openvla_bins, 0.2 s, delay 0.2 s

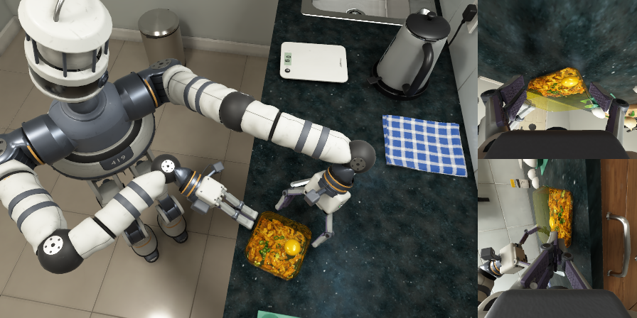R 23 145 854, 83 53 18, -37 29 88, 0. L 145 158 853, -44 71 56, 60 69 -40, 109. Camera 1766, 0 -51 -86

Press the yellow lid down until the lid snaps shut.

149 144 115 126 123 121 0 127 132 133 128 128 128 232
